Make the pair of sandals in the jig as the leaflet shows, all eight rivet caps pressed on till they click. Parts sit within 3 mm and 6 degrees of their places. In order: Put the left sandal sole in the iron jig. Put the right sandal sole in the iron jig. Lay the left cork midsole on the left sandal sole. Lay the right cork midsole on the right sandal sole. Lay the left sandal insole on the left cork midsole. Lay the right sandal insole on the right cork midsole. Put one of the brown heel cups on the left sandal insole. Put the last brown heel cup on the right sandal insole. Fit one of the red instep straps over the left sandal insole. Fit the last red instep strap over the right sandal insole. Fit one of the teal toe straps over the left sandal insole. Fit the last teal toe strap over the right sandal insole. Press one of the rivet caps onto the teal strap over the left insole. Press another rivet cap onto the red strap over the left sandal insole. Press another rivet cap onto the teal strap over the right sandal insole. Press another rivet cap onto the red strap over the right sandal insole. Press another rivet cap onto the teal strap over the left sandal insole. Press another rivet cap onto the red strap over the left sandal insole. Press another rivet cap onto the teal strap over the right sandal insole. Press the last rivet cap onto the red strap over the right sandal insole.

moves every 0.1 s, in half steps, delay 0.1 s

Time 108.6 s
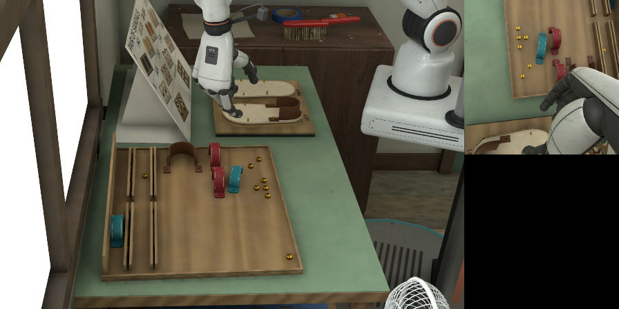C533 R517700623545575549458566438048t521518677i522611678m509562605r486557593l470556584e590594651

R444502446532546542500i500506501m500500501r500500501l500500501
R446500449524544548500i499509501
R448500450515544553500i500502500
R449502452508542558500
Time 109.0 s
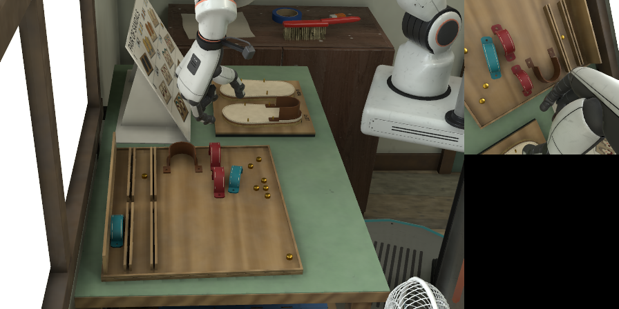C533 R504701611541577549423558474046t521520677i521613678m509562605r486557594l470556584e587599640

R452504454500536558500
R458506457492532558500
R455510454484528554500
R446522449480520547500
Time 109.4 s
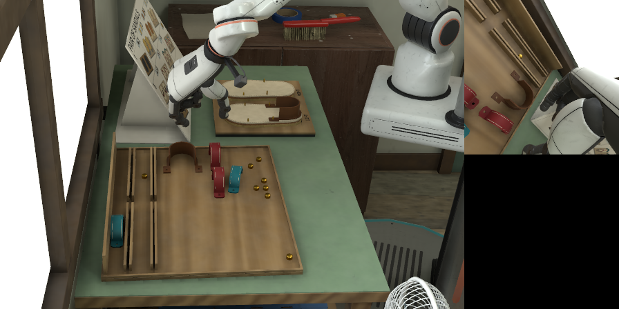C533 R491704599516592536401517501046t521520677i521613678m509562605r486557594l470556584e592599635

R449538455484514537500
R470548471491506521500
R488540489495502509500
R497520500
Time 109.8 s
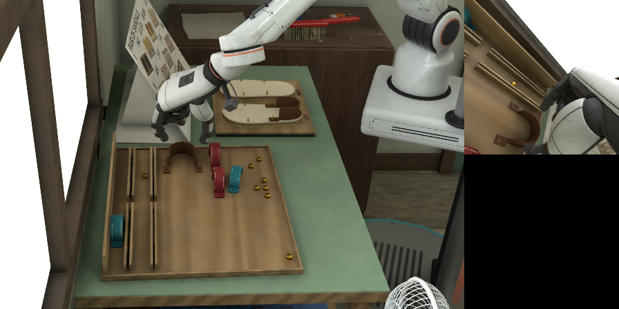C533 R483712591503596528400501507046t521520677i521613678m509562605r486557594l470556584e589602631

hold
hold
hold
hold
hold
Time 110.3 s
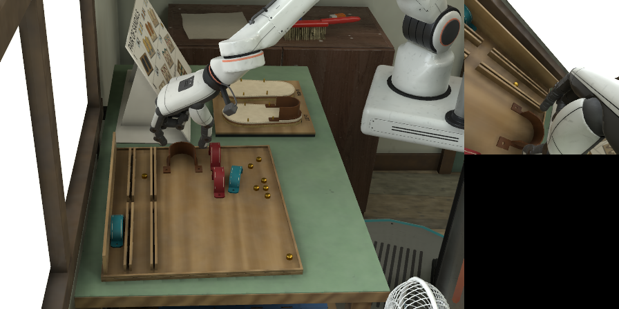C533 R482713591502596527400500507046t521520677i521613678m509562605r486557594l470556584e589603630

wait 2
R502512504501498501500
R502526504500498503500
R501532501
R501526501
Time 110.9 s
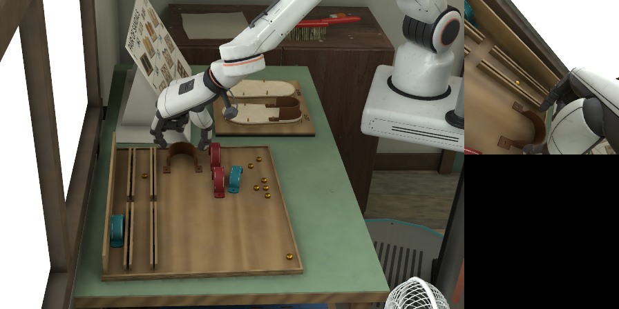C533 R482716591501596528400500506046t521520677i521613678m509562605r486557594l470556584e588604630

R501520501
R501514501
hold
R504500501
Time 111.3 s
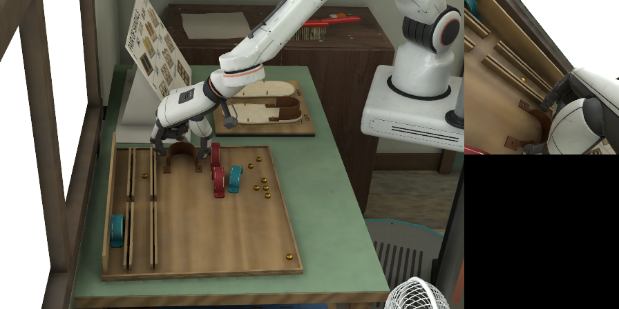C533 R482722591501596527400499506046t521520677i521613678m509562605r486557594l470556584e586606629

R504498501
Rt500507500i500495500
hold
R501498501i500495500
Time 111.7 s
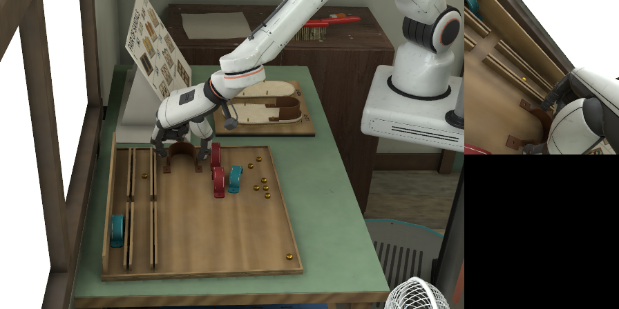C533 R482722591501596527400499506044t521521677i521612678m509562605r486557594l470556584e586606629

hold
Rt500507499i501492499m500500497r500500498l501500498
Rt500512498i501488498m500499495r500500496l501501496
Rt500512498i501488498r500500496
Rt501513498i501486498m500500495r500500496l501501496
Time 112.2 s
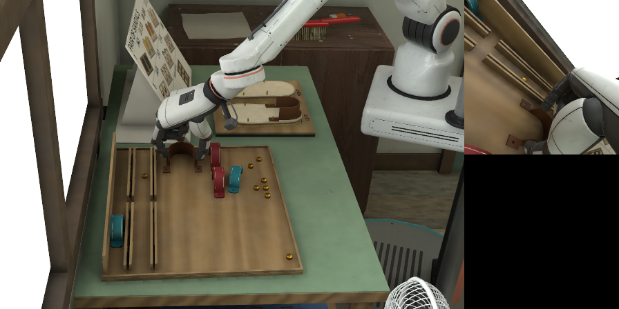C533 R482722591501596527400499506037t521526677i521608678m509562602r486557591l470556582e586606629

Rm500500495r500500496l501501497
Rm500500496r500501496l500501497
Rm500500496r500501496l500500497
R501486501m500500496r500501496l500501497
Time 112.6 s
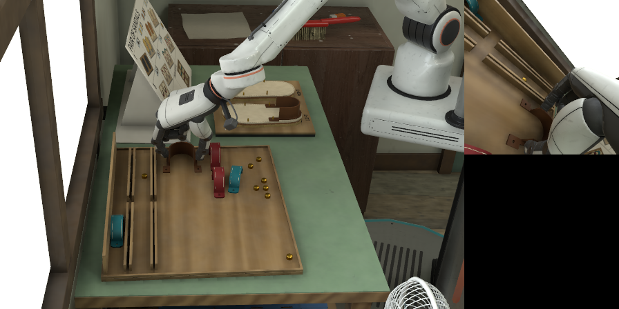C533 R482722591501596527400499506036t522527677i521607678m509561596r486557586l470558578e586606629

R501468501m501500496r499501496l500501497
R506442508500502500500m500501497r499501497l500501497
R513420521500506500500
R528414543500514500500t500513498m500502498r500502498l500501498
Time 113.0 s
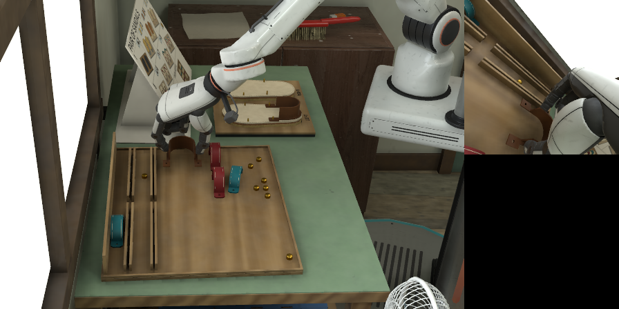C533 R482716592501596527400499507036t522527677i521607678m509562591r486558581l469559574e588603630

R543424568501526499500
R554442588501538499500
R562460600501548499500
R565474606503554497500
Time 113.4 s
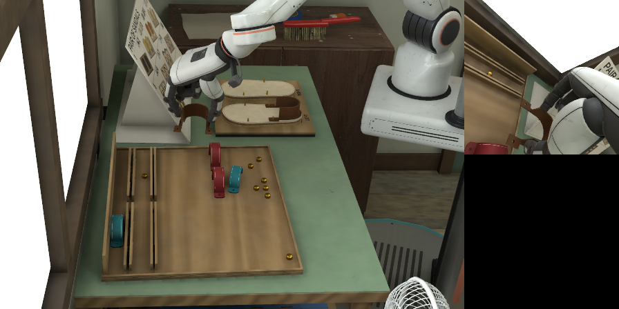C533 R492699607506597525404499529037t522527677i521607678m509564589r486560580l469560572e599591640

R565482609503558497500
R563488607503558497500
R565490609503558497500
R565492609504556496500
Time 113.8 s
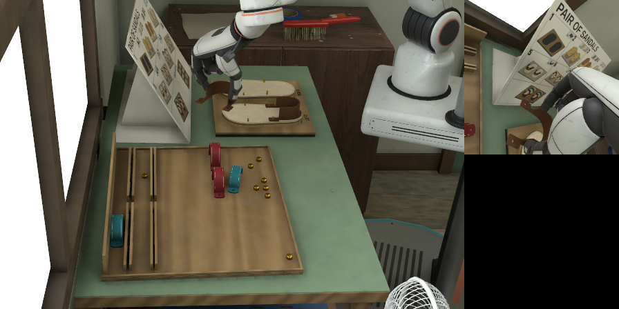C533 R505696627515597520421499561037t522527677i521607678m509564589r486560580l469560572e604588646

R566492610504558496500
R565490609503556497500
R566490610503556497500
R568494612504558496500
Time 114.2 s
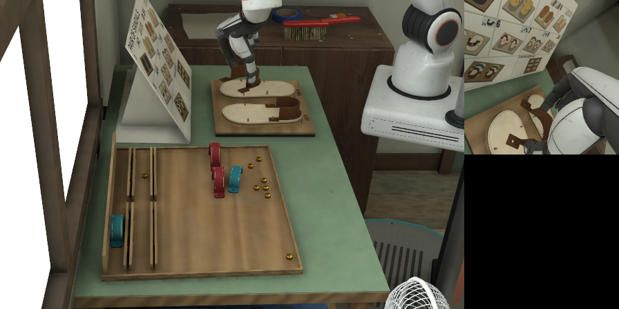C533 R519694650523597512453501588037t522527677i521607678m509564589r486560580l469560572e608584653

R568500609504556496500
R566512607503552497500
R566528604503546497500
R556550589503536497500
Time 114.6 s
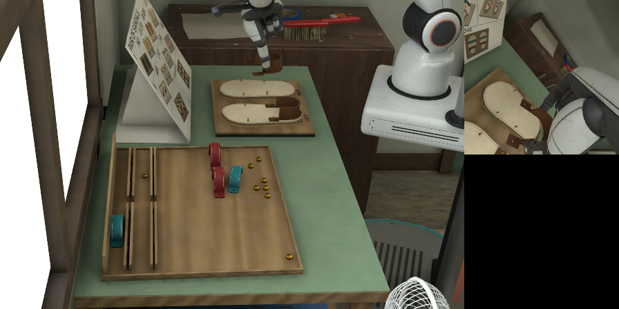C533 R535696675526596500496501600037t522527677i521607678m509564589r486560580l469560572e612582662

R538570561503520497500
R524574536503510497500
R512560517
R504536504
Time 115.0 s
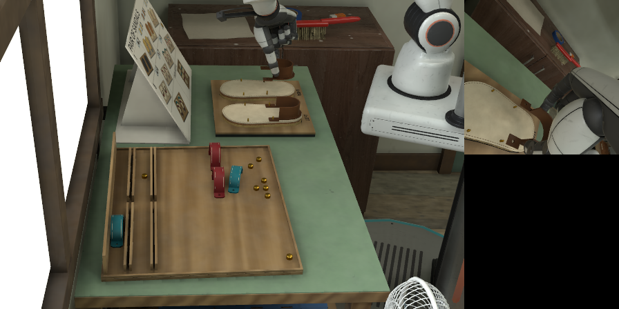C533 R542710686528596496510501599037t522527677i521607678m509564589r486560580l469560572e606584664

R503514500
R503500500501500501500
hold
hold
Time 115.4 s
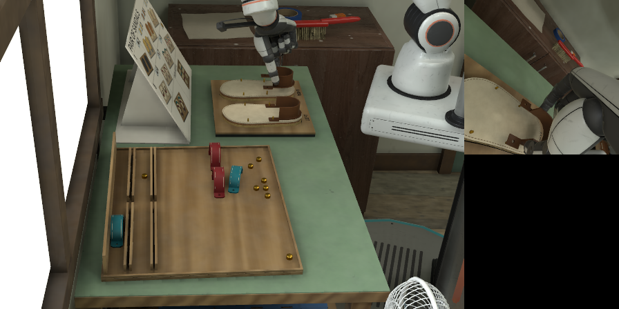C533 R542713687527596497511500599037t522527677i521607678m509564589r486560580l469560572e605584664

R501500501
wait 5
R503500500500498500500
R501504499500496500500
R500506500
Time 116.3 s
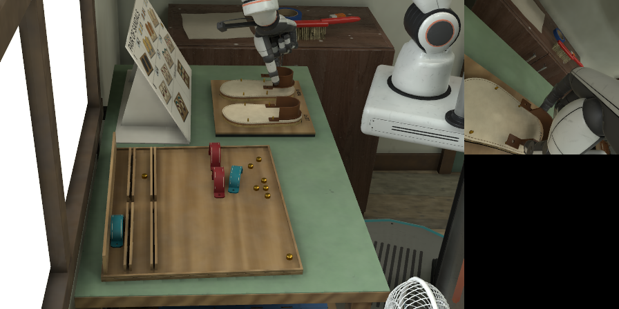C533 R542713687528596497510500600037t522527677i521607678m509564589r486560580l469560572e605584663

R501504501
R501502501
R501504501
R501506501
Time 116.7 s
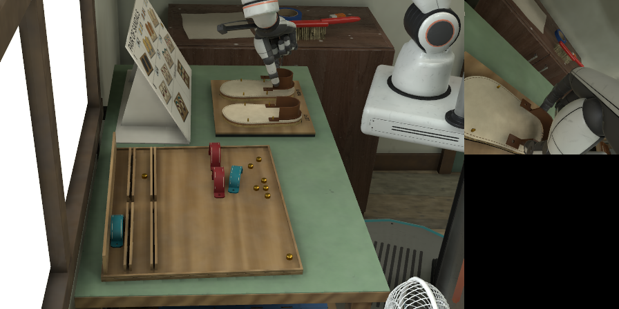C533 R542714686528596498509500600037t522527677i521607678m509564589r486560580l469560572e604585663

R501508501
R501508501
R501506501
R503506500
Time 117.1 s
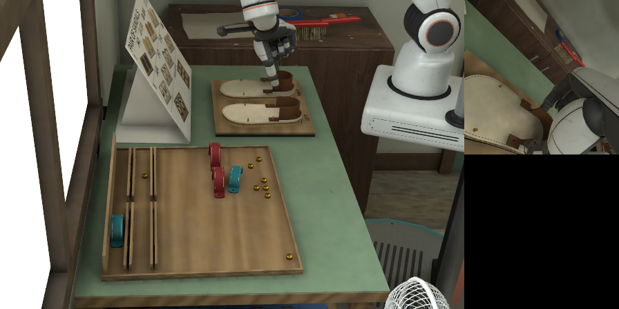C533 R542716686528596497509500600037t521527677i521607678m509564589r486560580l469560572e603585663

R503506500
R501504501
hold
hold
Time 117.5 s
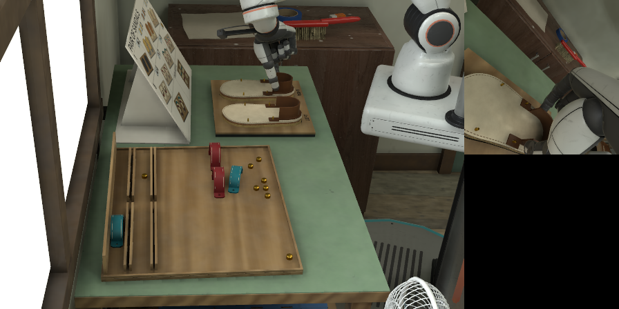C533 R542717686528596498509500600037t521527677i521607678m509564589r486560580l469560572e602586663

hold
Rt500506499i501493499
Rt499500500i500499500
Rt500499500i500501500
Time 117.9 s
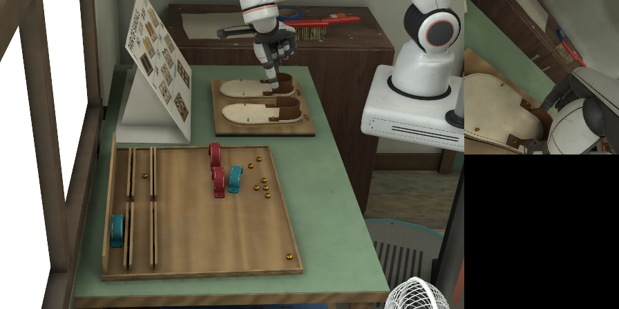C533 R542717686528596497509500600038t521526677i521607678m509564589r486560580l469560572e602586663

Rt500499500i500502500
Rt500499500i500502500
Rt500498500i500502500
Rt500497500i500503500
Rt500497500i500502500m500500502r500499501l500499501
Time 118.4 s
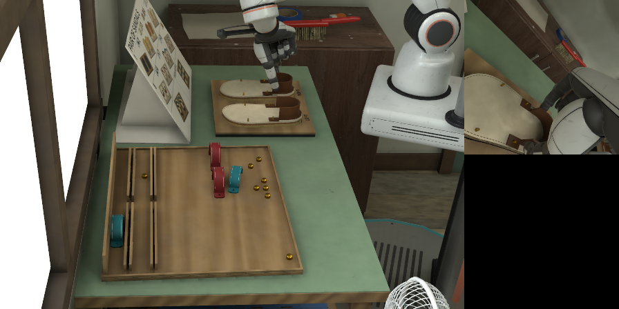C533 R542717686528596497509500600043t521523677i521611678m509564589r486560580l469560572e602586663

Ri500501500m500499508r500500505l501498505
Ri500499500m500497510r500499505l500498504
Rt500498500i500501500m500498510r500498510l501498507
R503494500m500500507l500500505
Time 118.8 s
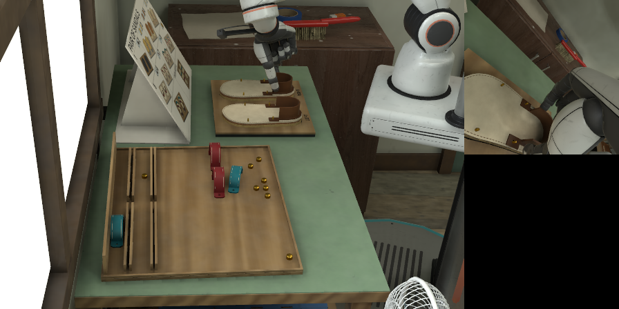C533 R542717686528596497509500600044t521521677i521612678m509561599r486559585l469558576e602586663

R503482500t500499500m500501505r500499507l500501504
R501466501l500500502
R495454487t500504500i500497500l501498504
R485446464500498500500t501512499i501490499m500500498r500500498l501498501
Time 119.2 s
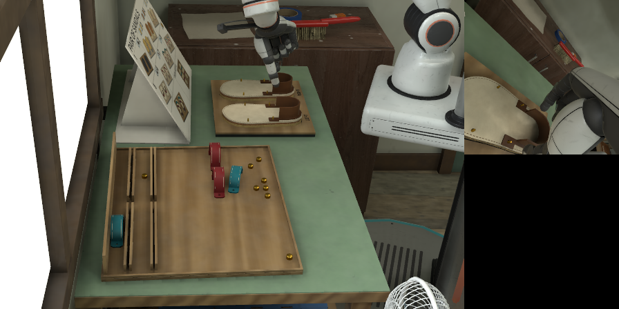C533 R542712686527596497509500600046t521520677i521613678m509562605r486557593l469557582e605585663

R472450434501498501500t501503500i501497500m500500501r500500501l501499502
R460464409500496506500t500498500i500502500
R456482395499494507500
R455492388499492510500
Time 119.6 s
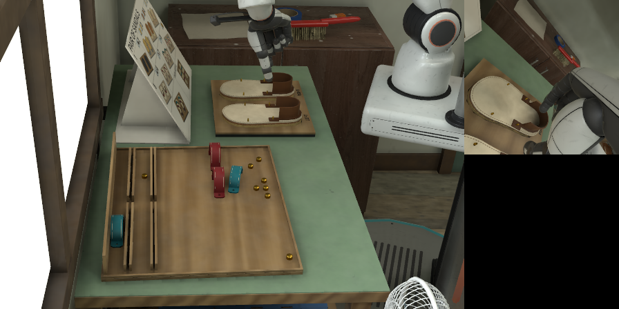C533 R534703670524597499506500600040t522524677i521610678m509562606r486557594l470556585e606584660

R453498387500492511500
R453500389499492513500
R453502389496492513500
R453502389496492513500
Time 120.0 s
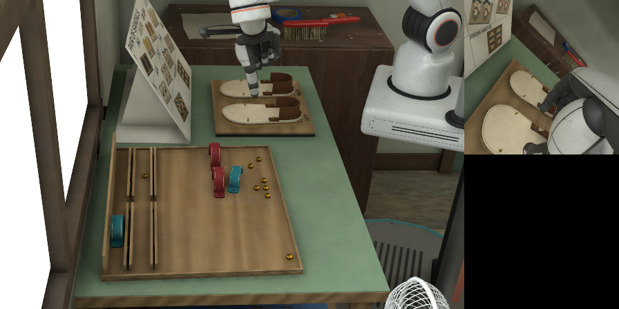C533 R524703646516599501500499600042t521523677i521610678m509562606r486557594l470556585e601588651

R455502388496492513500
R455502388496492513500
R453504389498492514500
R453510389498492514500
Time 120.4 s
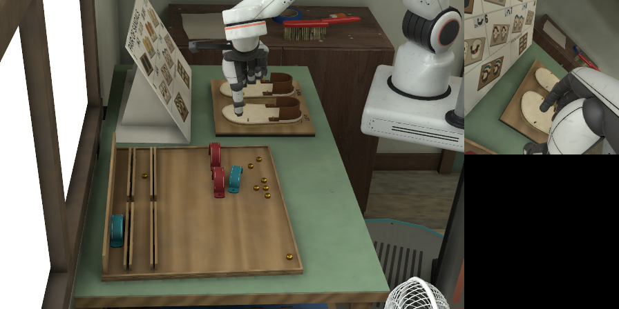C533 R513703622508600501495499600042t521523677i521610678m509562606r486557594l470556585e594595640

R455518394497492511500
R459530401495494509500
R470540427
R482544461496498504500
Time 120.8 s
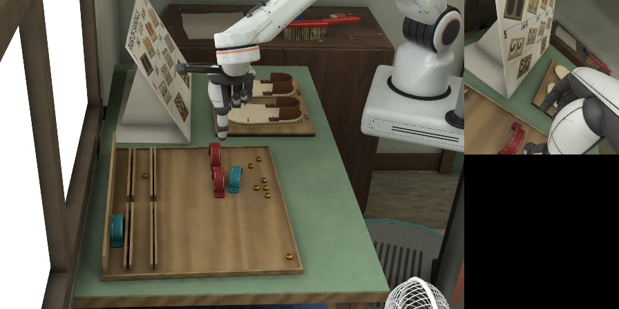C533 R503708600501600501491499600042t521523677i521610678m509562606r486557594l470556585e588606627

R494536486
hold
hold
R501498501
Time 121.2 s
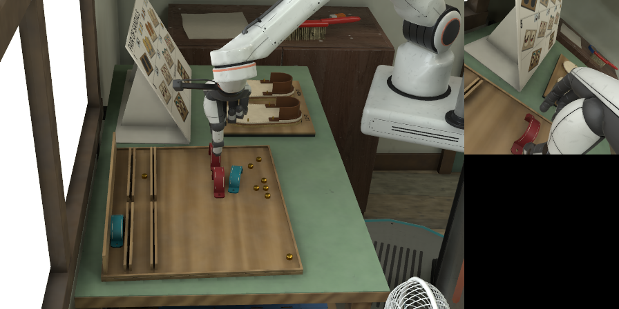C533 R502714596500600500490500600042t521523677i521610678m509562606r486557594l470556585e585611624

R501500501500500500500
hold
hold
R501512501t500502500i500499500
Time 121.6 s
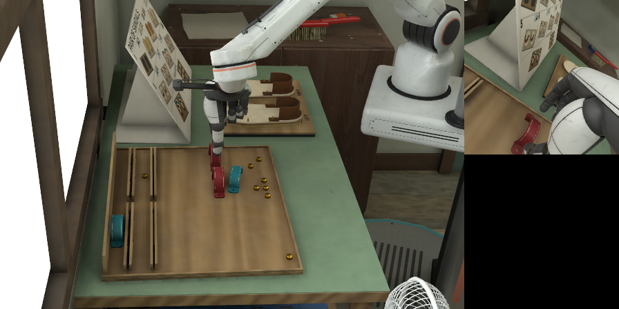C533 R502714596500600500490500600042t521523677i521610678m509562606r486557594l470556585e585611624

R501528501499500501500t500506500i500496500m500500498r500500498l500500498
R501534501t500502500i500498500m499500500r499500500l501500500
R503528503t500503500i500498500r499500500l501500500
R503522503t500499500m500500501r500500501l500500501
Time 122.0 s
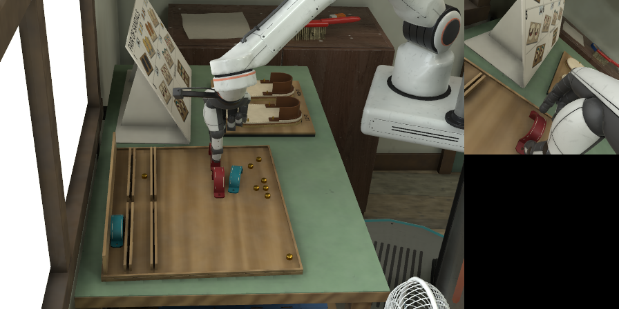C533 R501720596500600500490500600037t522526677i521608678m509562605r486557593l470556584e584613623

R501516501
R501508501
hold
hold
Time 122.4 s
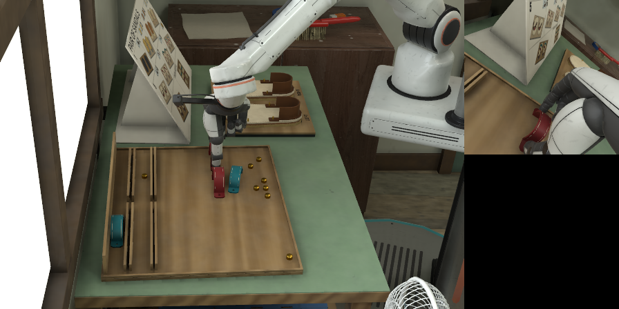C533 R501723596500600500490500600038t521526677i521607678m509562605r486557594l470556585e583614622

Rt500503500i500498500
Rt500505500i500496500
Rt500505500i500496500
Rt500505500i500496500
Rt499500500i500500501
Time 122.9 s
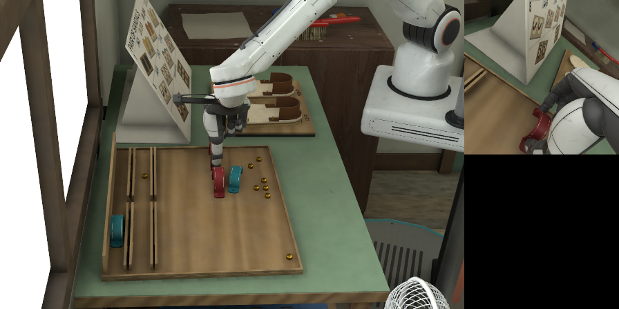C533 R501723596500600500490500600032t522530677i521604678m509562605r486557594l470556585e583614622

Rt500503499i500496499m500500498r500500498l501500499
Rt501505499i501494499m500499495r500500496l501500496
Rt501506499r500500496
Rt500507499i500495499m500500495r500500496l501501496
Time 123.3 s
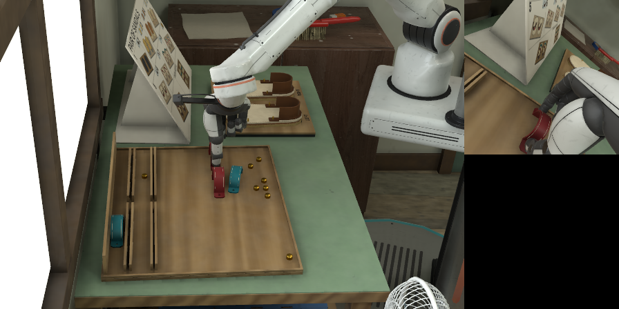C533 R501723596500600500490500600031t522530676i522603678m509561602r486557591l470556582e583614622

Rm500500495r500500496l501501496
Rm500500496r500500496
R504494501t501506499m500500496r500501496l500501497
R503476503
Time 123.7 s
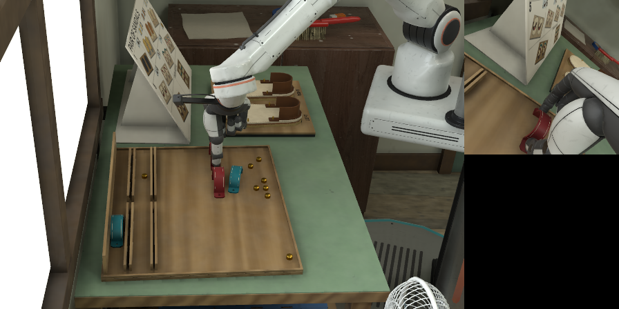C533 R502723596500600500490500600030t521531676i521603678m509561596r486557586l470557578e583614622

R507456510i501494500m500501497r499501497l500501497
R523440533
R544438561m500502498r499502498l500501498
R560446588
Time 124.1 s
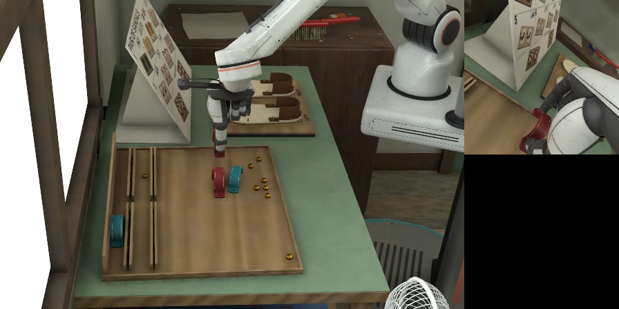C533 R506712603499600499490501599031t522531676i521604678m509563592r486558582l469558574e589604629

R570460603501502499500
R575470607
R578478610
R576486608503504497500
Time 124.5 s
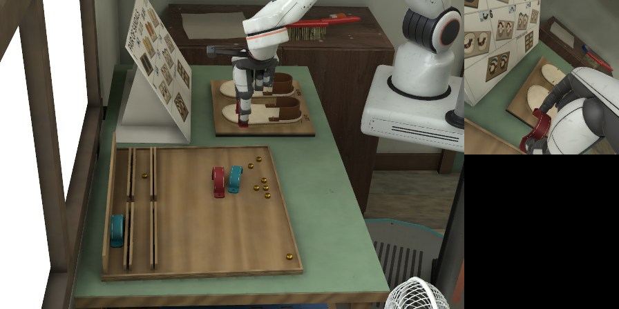C533 R519706623499600498490501600031t522531676i521604678m509564592r486559582l469559574e600591640

R575494610
R570510603
R562528589
R540540554
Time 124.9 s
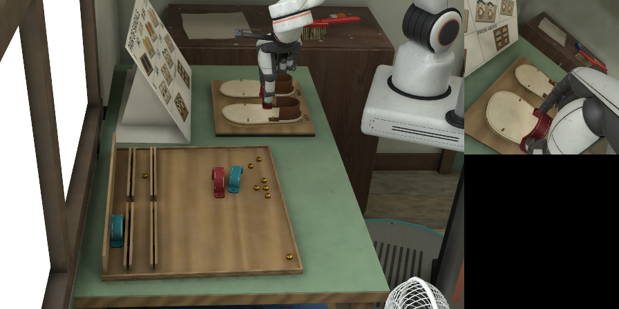C533 R535707645500600498492502600031t522531676i521604678m509564592r486559582l469559574e614582653

R515542522
R503528506
hold
hold
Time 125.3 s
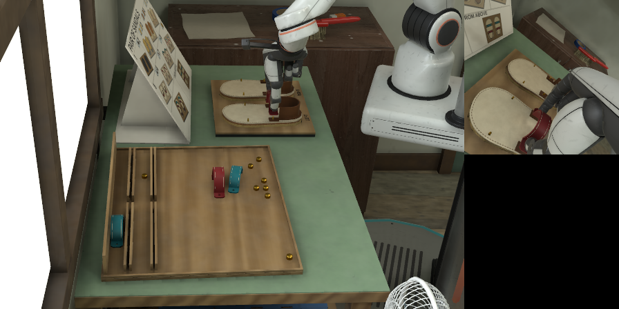C533 R538714649500600500492500600031t522531676i521604678m509564592r486559582l469559574e614582654

hold
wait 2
R501502501501500501500
R501504501
R501504501501500501500
